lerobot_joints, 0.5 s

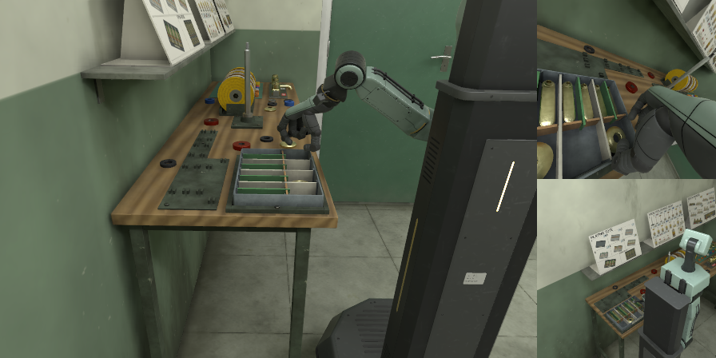R joints -94 -9 132 -28 -95 39, 138 383 52, 2 1 -100, 71 71 2, 27, tips 22 25 129, 22 88 131, 8 52 89, -14 48 80. Torso joints 672. Base. Camera -821 479 407, 90 -1 -43, 0 -100 2
{"j1.pos": -93.9, "j2.pos": -9.0, "j3.pos": 132.2, "j4.pos": -27.9, "j5.pos": -95.1, "j6.pos": 39.1, "grip.pos": 23, "thumb_x.pos": 22.2, "thumb_y.pos": 24.5, "thumb_z.pos": 128.7, "index_x.pos": 22.3, "index_y.pos": 88.5, "index_z.pos": 130.8, "middle_x.pos": 8.3, "middle_y.pos": 52.0, "middle_z.pos": 89.4, "ring_x.pos": -13.6, "ring_y.pos": 48.4, "ring_z.pos": 79.6, "t1.pos": 671.7, "forward.pos": 0.0, "left.pos": 0.0, "turn_left.pos": 0.0}

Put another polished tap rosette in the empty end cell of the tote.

{"j1.pos": -93.8, "j2.pos": -8.8, "j3.pos": 132.6, "j4.pos": -27.9, "j5.pos": -95.7, "j6.pos": 38.8, "grip.pos": 24, "thumb_x.pos": 22.2, "thumb_y.pos": 23.5, "thumb_z.pos": 128.7, "index_x.pos": 22.2, "index_y.pos": 88.5, "index_z.pos": 130.8, "middle_x.pos": 8.3, "middle_y.pos": 52.0, "middle_z.pos": 89.6, "ring_x.pos": -13.6, "ring_y.pos": 48.4, "ring_z.pos": 79.7, "t1.pos": 671.7, "forward.pos": 0.6, "left.pos": 0.0, "turn_left.pos": 0.0}
